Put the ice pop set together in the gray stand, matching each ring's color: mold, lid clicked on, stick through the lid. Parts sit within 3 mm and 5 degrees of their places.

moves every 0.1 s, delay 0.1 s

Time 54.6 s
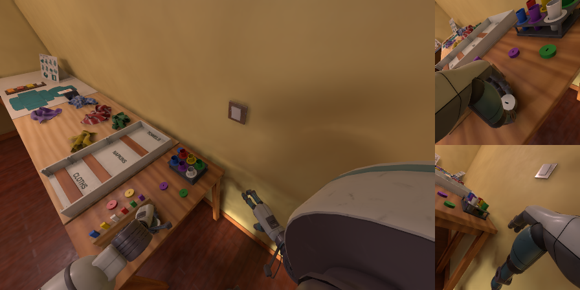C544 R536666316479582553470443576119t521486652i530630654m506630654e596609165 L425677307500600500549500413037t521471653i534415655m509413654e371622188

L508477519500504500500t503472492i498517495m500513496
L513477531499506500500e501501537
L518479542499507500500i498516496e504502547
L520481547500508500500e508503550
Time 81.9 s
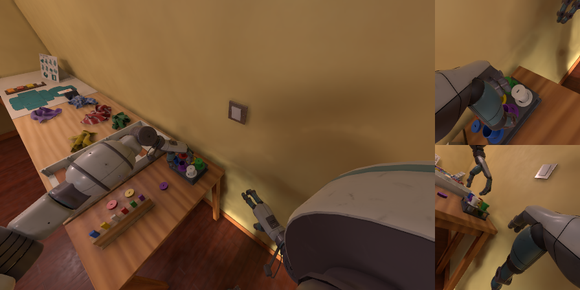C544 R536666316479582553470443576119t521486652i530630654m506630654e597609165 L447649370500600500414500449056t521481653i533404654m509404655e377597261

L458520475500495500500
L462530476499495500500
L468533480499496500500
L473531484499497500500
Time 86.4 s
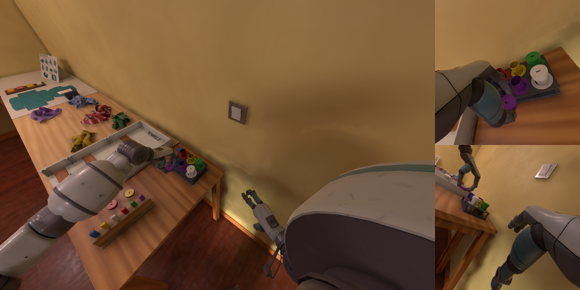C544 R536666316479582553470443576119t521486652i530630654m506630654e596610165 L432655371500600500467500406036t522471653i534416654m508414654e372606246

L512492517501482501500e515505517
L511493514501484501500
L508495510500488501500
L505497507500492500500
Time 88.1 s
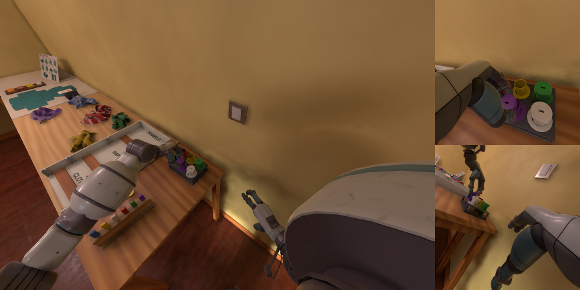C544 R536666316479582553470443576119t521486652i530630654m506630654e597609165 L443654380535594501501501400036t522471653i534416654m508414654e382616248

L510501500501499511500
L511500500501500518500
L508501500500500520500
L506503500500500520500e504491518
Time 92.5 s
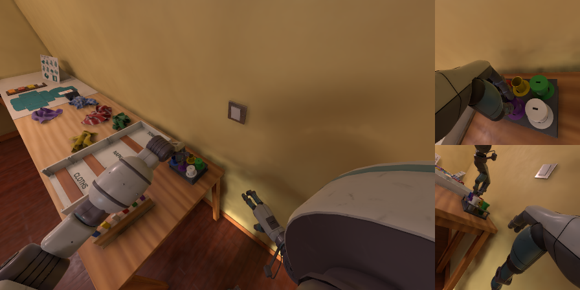C544 R537667316479582553470443576119t521486652i530630654m506630654e596609166 L447653380501600501501501400006t521454652i533428655m509428654e385613257

L490482495499504501500t500511500i501488499m500488500
L479484489500508500500t500509499i500489499m500490499
L468497482500513500500t500508499i500490500m500491499
L459507479500516500500t500509500i500491501m500492500
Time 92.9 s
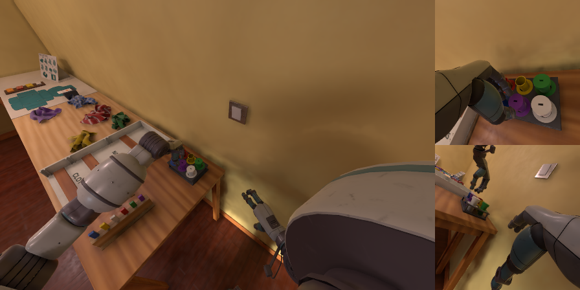C544 R536666316479582553470443576119t521486652i530630654m506630654e596609165 L442648376500600500494500400031t521467654i534416654m509416655e380609253

L456511479500517499500t500510500i500491500m500491500e469484467
L455515478499517499500t500508500i500493500m500492500
L455516477499517499500
L456518477499517499500
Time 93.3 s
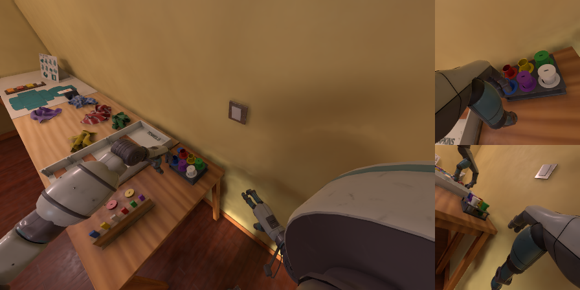C544 R536666317479582553470442576119t521486652i530630654m506630654e597610165 L425651367499600501470500404052t521478653i534405655m509405654e367603240

L456517477499517499500
L456517478499517499500t500501500
L456517478499517499500
L456517478500517500500
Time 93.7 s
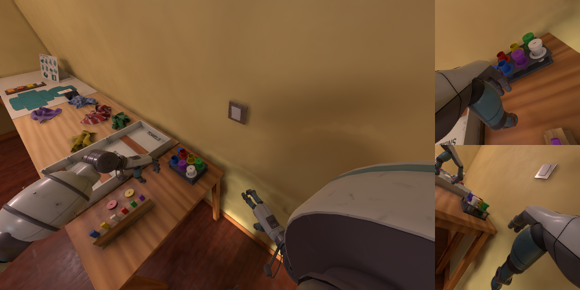C544 R536666317479582553470443576119t521486652i530630654m506630654e597610165 L406658358500600500447500415056t521480653i534404655m509403654e360599229

L457516478500517500500
L460514479499516500500
L465513482499514500500e496496495
L473511487499511500500
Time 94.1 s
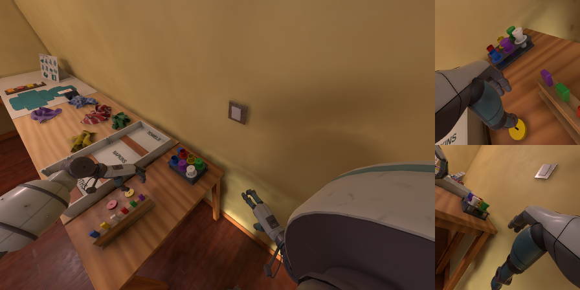C544 R536666317479582553470443576119t521486652i530630654m506630654e597610165 L388664348500600501428501431057t521481653i534404655m509403654e357598222

L482507492499507500500
L492503496
L498502498500501500500
hold
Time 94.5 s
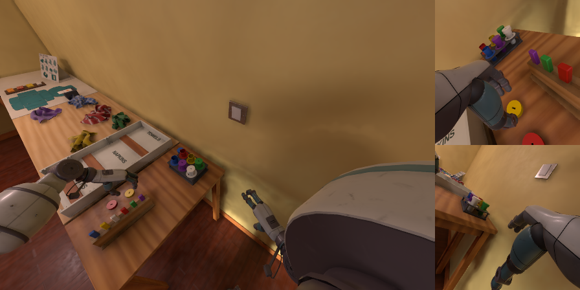C544 R536666316479582553470443576119t521486652i530630654m506630654e597609165 L379667344500600500420501440057t521481653i534404655m509403654e356597221

L500501500
hold
hold
L500501500
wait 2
L499510501
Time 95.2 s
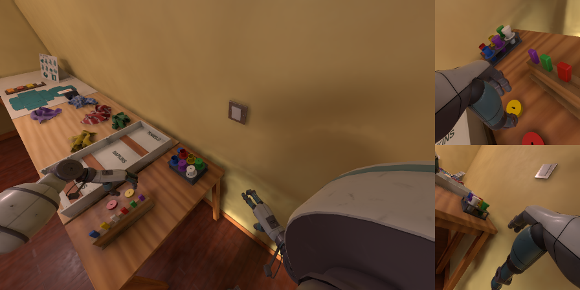C544 R536666316479582553470443576119t521486652i530630654m506630654e596609165 L379667344500600501420501440057t521481653i534404655m509403654e356597221

L499519502t500498500i500502500m500502500
L499523501t500497500m500501500
L499519501500500501500t501490499i499505499m500504499
L500515500t500497500i500503500m500502500
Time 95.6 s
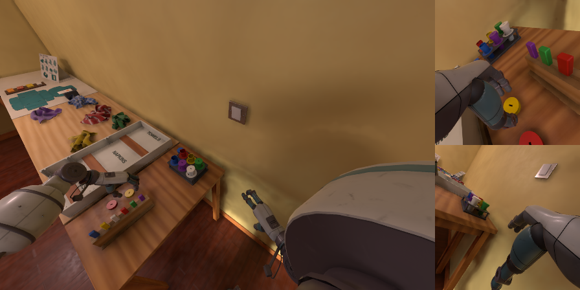C544 R536666316479582553470443576119t521486652i530630654m506630654e596609165 L379673344501600500420501440054t521479653i534405655m509404654e358600222

L501510500t500496500i500505500m500505500
L500505500500500500500t499498500
Lt499497500i500505500m500504500
Lt499496500i500505500m500504500
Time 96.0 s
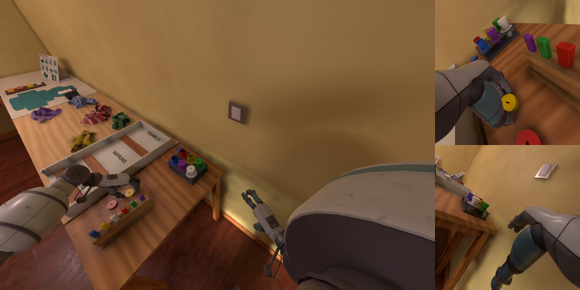C544 R536666317479582553470443576119t521486652i530630654m506630654e596610165 L379677345500600500420500440045t522475653i534410654m509409654e359601223

Lm500504500
Lt499495500i500505500m500504500
Lt499500500i500505500m500505500
Lt500494499i499503500m500502500
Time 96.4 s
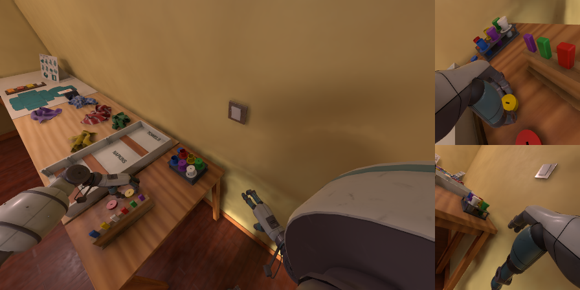C544 R536666316479582553470443576119t521486652i530630654m506630654e596609165 L379677345500600500420500440040t522474654i534414655m509414655e359601224

Lt501482496i499507498m500506498
Lt502470493i498511497m499510496
Lt502469492i498513496m499512495
L500502499t502470492i498515496m499514495
L502495501500499500500
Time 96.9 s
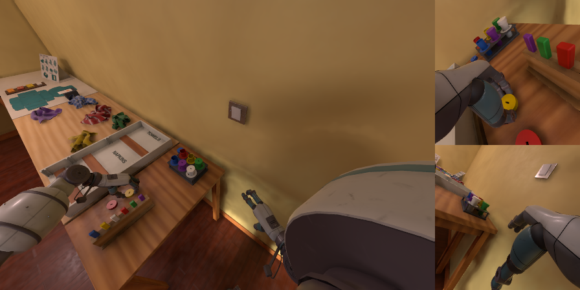C544 R536666316479582553470443576119t521486652i530630654m506630654e596609165 L379677345500600500420500440036t522471653i534415655m508414654e359601223

L506486504500498500500e495492500
L515479512500494500500
L527478519500490500500
L536482523500487500500
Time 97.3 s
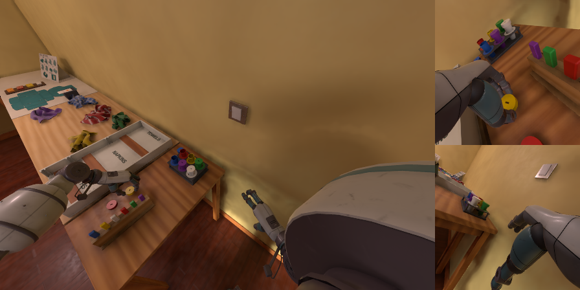C544 R536666316479582553470443576119t521486652i530630654m506630654e597609165 L382672347500600500423500436036t522471653i534415654m508414654e358599224

L538481526501485500500
L539481527501484500500
L540481527500485500500e507498520
L540482527500485500500e509498523
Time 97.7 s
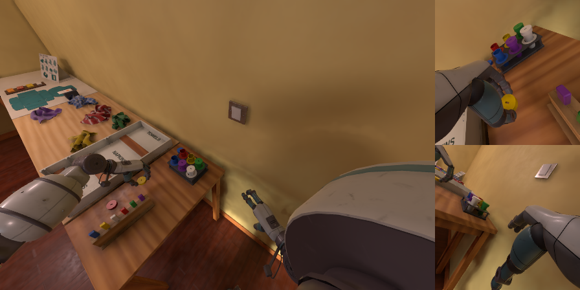C544 R536666316479582553470443576119t521486652i530630654m506630654e596609165 L397664358500600500438500421036t522471653i534415654m508414654e360599229

L539481528501484500500e511501525
L540483527501484500500
L540483527500485500500
L540482528501485500500
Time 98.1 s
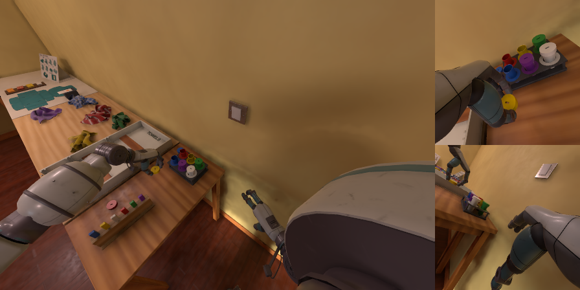C544 R536666316479582553470443576119t521486652i530630654m506630654e596609165 L414656370500600500458500409036t522471653i534415654m508414654e365599240

L540484528501484500500
L542489528500484500500
L541492528500484501500e531505536
L539497527501485501500e531505533
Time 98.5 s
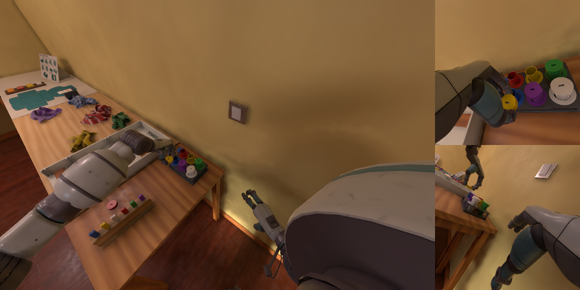C544 R536666316479582553470443576119t521486652i530630654m506630654e596609165 L432649382501600500480500402036t522471653i534415654m508414654e375602255

L534501524501487501500
L526506517500490500500
L516506511500493500500
L507505505
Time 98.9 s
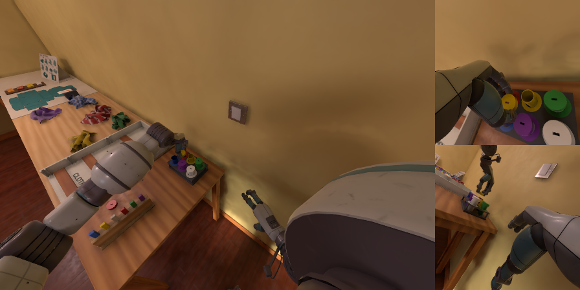C544 R536666316479582553470443576119t521486652i530630654m506630654e596609165 L446649392500600500500500400036t522471653i534415654m508414654e388605267

hold
hold
L500500499
hold
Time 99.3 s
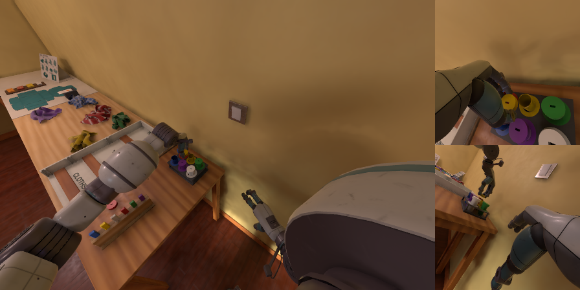C544 R536666316479582553470443576119t521486652i530630654m506630654e596609165 L448650394500600500502500400036t522471653i534415654m508414654e390605268

hold
L506503500501500493500
L511506499501500484500
L509510499501500481500
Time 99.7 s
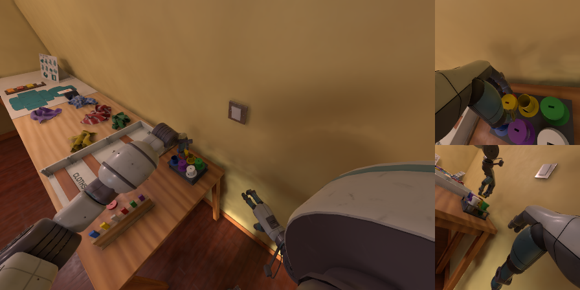C544 R536666316479582553470443576119t521486652i530630654m506630654e596609165 L449650394504600501502501400036t522471653i534415654m508414654e390607267

L505510500501500481500
L503510500500500480500
L504508500500500482500
L507504500500500496500
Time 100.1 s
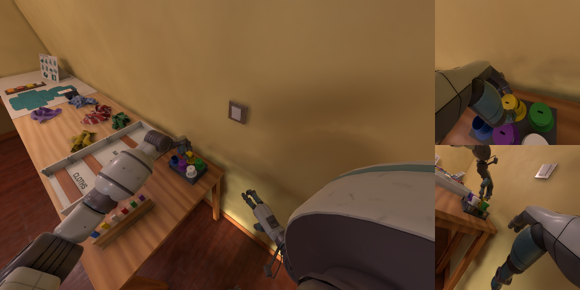C544 R536666316479582553470443576119t521486652i530630654m506630654e597609165 L454654394532595501502501400036t522471653i534415654m508414654e391613261

L510501500500500511500
L511499500500500518500e504488516
L508502500500500520500
L505503500500500520500
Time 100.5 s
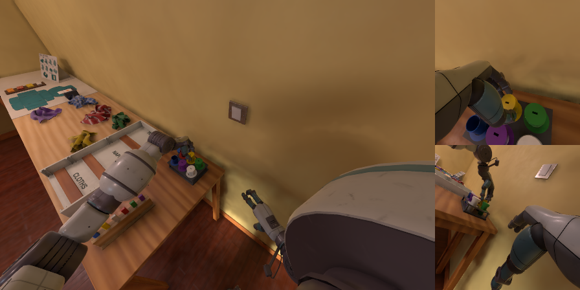C544 R536666316479582553470443576119t521486652i530630654m506630654e596610165 L457655394525597501502501400036t522471653i534415654m508414654e393613264

L505505500500500518500
L503503500500500512500
L501502500
hold
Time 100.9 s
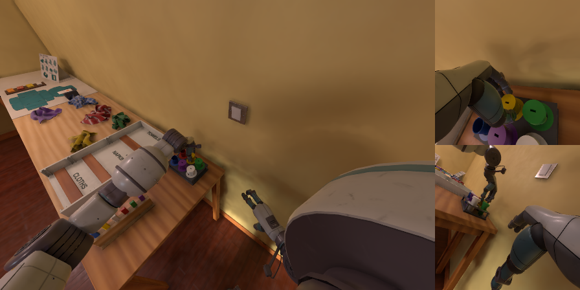C544 R536666316479582553470443576119t521486652i530630654m506630654e596610165 L458657394501600501502501400036t522471653i534415654m508414654e396610269

hold
hold
Lt501485497i499508498m500507498
Lt500501500i500501500m500501500
Li500499500m500499500
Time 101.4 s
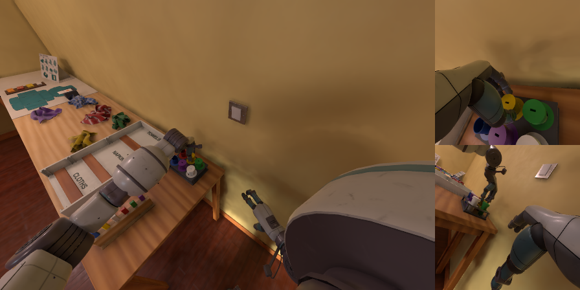C544 R536666316479582553470443576119t521486652i530630654m506630654e596609165 L457657394500600501502501400036t522472653i534415654m508414654e396610270

hold
Lt500499500i500499500m500499500
Lt500501500i500499500m500499500
Lt500503500i500496500m500496500
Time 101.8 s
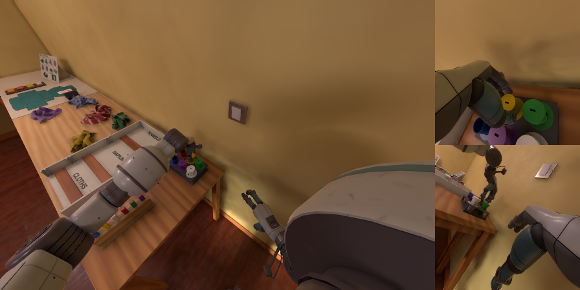C544 R536666316479582553470443576119t521486652i530630654m506630654e596609165 L458657394500600501502501400040t521474653i534414655m508413654e396610270

Lt500503500i500496500m500496500
hold
Lt501500500
L500495500t500499500m501500500
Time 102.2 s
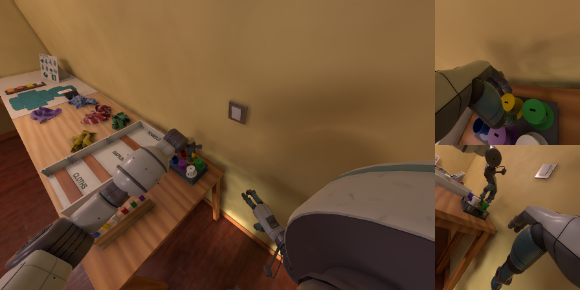C544 R536666316479582553470443576119t521486652i530630654m506630654e596609165 L457657394500600501502501400047t521477653i534410655m508409654e396610270

L500488500499500500500
L500486500t500495500i500504500m501503500
L500491498t500492500i500507500m500507500
L500497497t500490500i500510500m500509500
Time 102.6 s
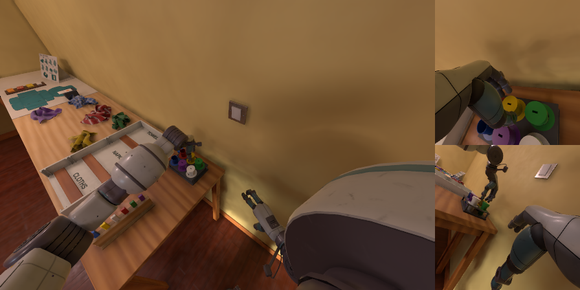C544 R536666316479582553470443576119t521486652i530630654m506630654e596610165 L457653394500600500502500400045t522475653i534410655m509409654e395608271

Lt500489500i500511500m500510500
Lt500489500m500511500
L500501500t500491500i500505500m500507500
Lt500496500i500505500m500505500
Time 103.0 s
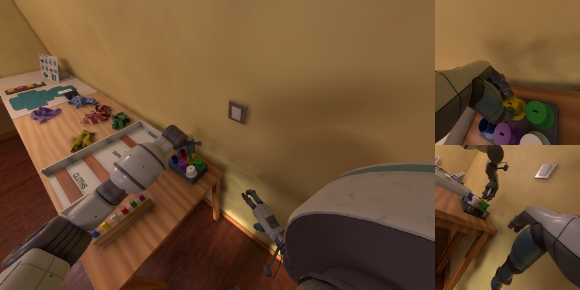C544 R536666316479582553470443576119t521486652i530630654m506630654e596609165 L457652393500600500502500400020t522462653i534422655m509421655e395608270

Lt500500499i500501500m500501500
Lt500493498i499505499m500504499
L500501500t499499500i500502500m500501500
L500505499t500496499i499503499m500502499
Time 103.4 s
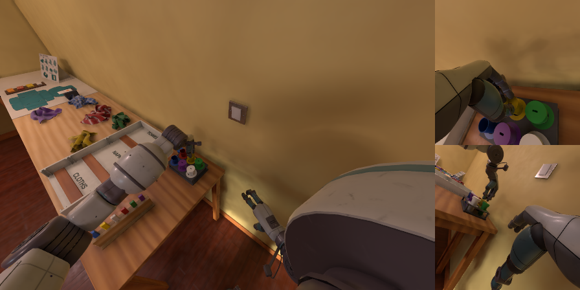C544 R536666316479582553470443576119t521486652i530630654m506630654e596609165 L457652393500600500502500400010t522457653i534426655m509426654e395608270

L500510499t501488496i499507498m499507497
L500514499t501500500i500501500m500501500
L499520498t500497499i500502500m500501500
L499525497t500495499i500501500m500501500e501507496
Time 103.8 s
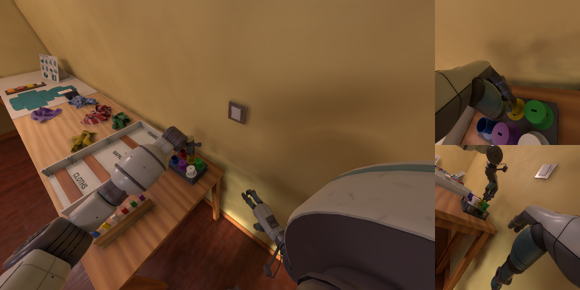C544 R536666317479582553470443576119t521486652i530630654m506630654e596610166 L457654394500600501502501400000t522449650i533433653m509432652e395609270

L499530497
L498531497t500496499
Lt500498499i500500501
Lt500501501i500499501m500499501
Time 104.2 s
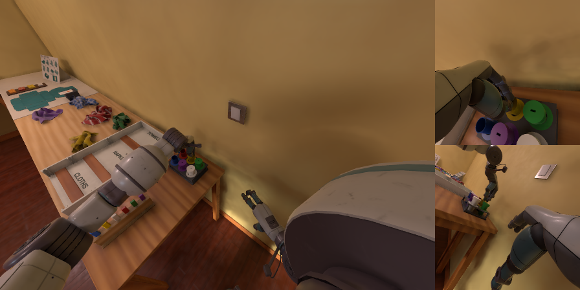C544 R536667317479582553470443576119t521486652i530630654m506630654e596610167 L457654395501600503502503400000t522448650i533433653m509432652e395610271

Lt500502501
L497529497
L497514497i501498501m500498501
L497498497t500503501
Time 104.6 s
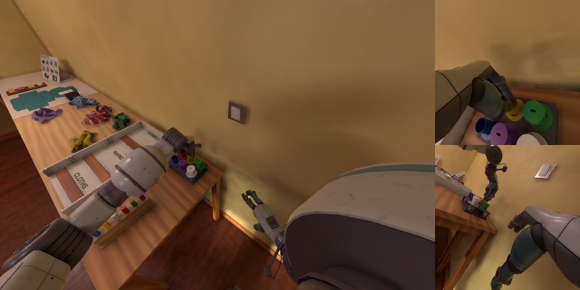C544 R536667317479582553470443576119t521486652i530630654m506630654e596610167 L458654394501600503502503400000t522448650i532433653m508432652e395610271

L494489496498499501500t500510502i501492502m501492502
L489483494499498501500t499521503i502481502m501481502
L479484486499495501500t499528502i500475501m500475502e484491490
L468494478499493500500t500523501i500480500m500480501e478496479
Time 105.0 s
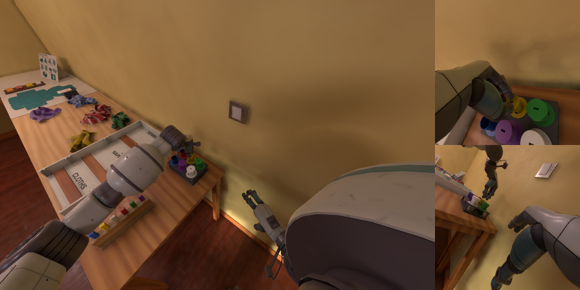C544 R537666316479582553470443576119t521486652i530630654m506630654e597609164 L456650390500600501504501400014t522458653i534424655m509423654e393608267

L460502474499491500500e475502470
L457504473500490500500e475504467
L457507472500490500500e476504466
L457510471499490500500e478504465
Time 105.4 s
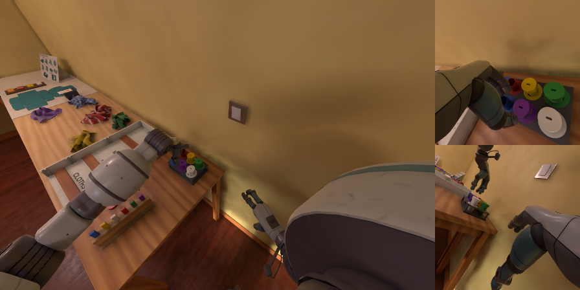C544 R536666316479582553470443576119t521486652i530630654m506630654e597609165 L440648381500600501516501401056t522481654i534404655m509403655e382608257

L457511471499490500500e480503465
L457512472499491500500e481502465
L457513472499491500500e482502465
L457513472499490500500e483501465
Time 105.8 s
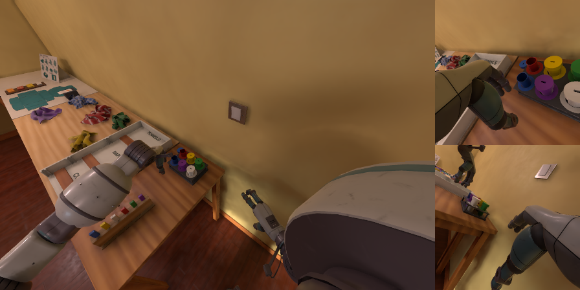C544 R536666317479582553470443576119t521486652i530630654m506630654e597610165 L421652368500600501530501405057t522481654i534404655m509403655e373610242

L458513472499490500500e484500466
L458512472500490500500e486499466
L458513472500490500500e487498465
L457512472499490500500e488496467
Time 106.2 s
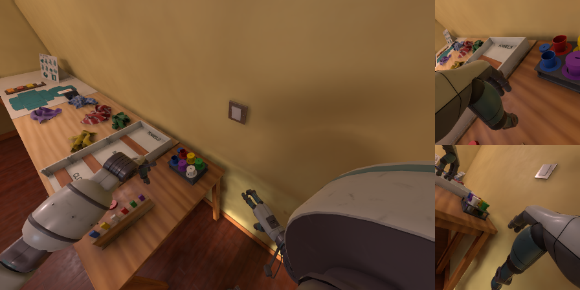C544 R536666316479582553470443576119t521486652i530630654m506630654e597609165 L403657356500600500544500410057t522481654i534404655m509403655e366610226

L457513472499491500500e489496467
L457512472500491500500e489495468
L457512472500490501500e490494469
L458512472500490501500e492494471
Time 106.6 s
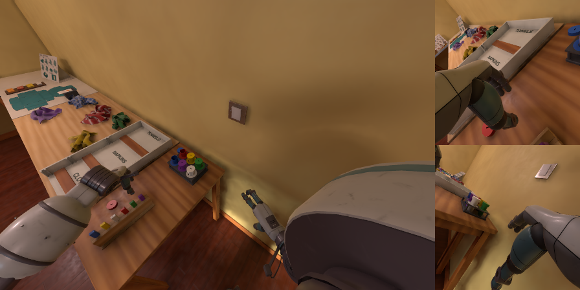C544 R536666316479582553470443576119t521486652i530630654m506630654e597609165 L384662344500600500556500417057t522481654i534404655m509403655e361608212

L461511474499491500500e493494473
L466510477499492500500e494494477
L474508483500494500500
L482505489500496500500
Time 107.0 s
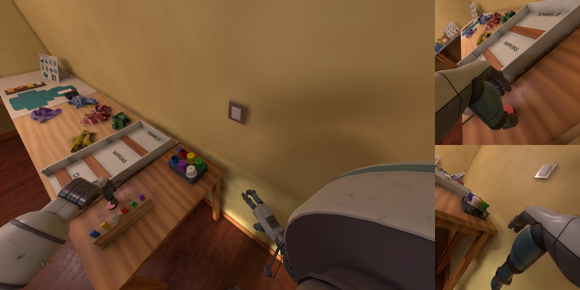C544 R536666316479582553470443576119t521486652i530630654m506630654e597609165 L367666333500600500567500426057t522481654i534404655m509403655e358605200

L491504494
hold
hold
hold
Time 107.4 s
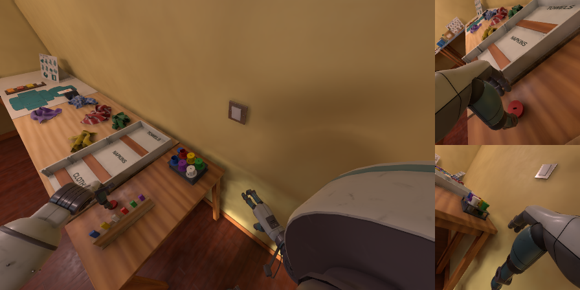C544 R536666316479582553470443576119t521486652i530630654m506630654e596609165 L362668329500600500570500428057t522481654i534404655m509403655e357604197

hold
L502509499
L503518498t500497500i500502500m500503500
L503522499t500494499m500503499
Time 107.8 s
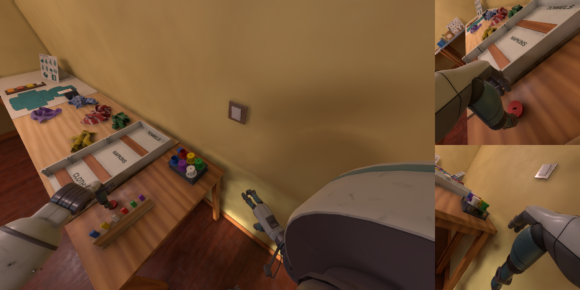C544 R536666317479582553470443576119t521486652i530630654m506630654e596610165 L362669330500600500570500428057t522481654i534404655m509403655e357605197

L501518500t500497500
L500515499t500496500i500504500m500504500
L500511499t500496500i500505500m500505500
L500505500i500506500m500505500
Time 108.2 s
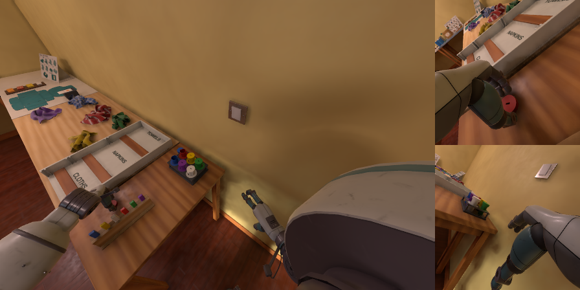C544 R536666316479582553470443576119t521486652i530630654m506630654e596609165 L363677329500600500570500428050t522477653i534406655m509407654e360608197

Lt500496500i500506500m500505500
Li500506500m500505500
Lt499500500i500506500m500501500
Lt500501500i500506500m500499500
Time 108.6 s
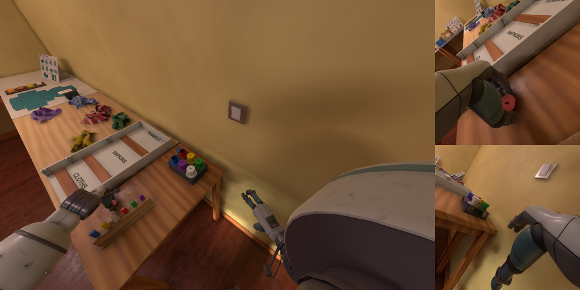C544 R536666316479582553470443576119t521486652i530630654m506630654e596610165 L363677329500600501570500428041t522474653i534412655m509412655e360608197

Li500507500
Li500507500
Lt500493499i499505499m500503499
Lt501481496i498508497m500509497
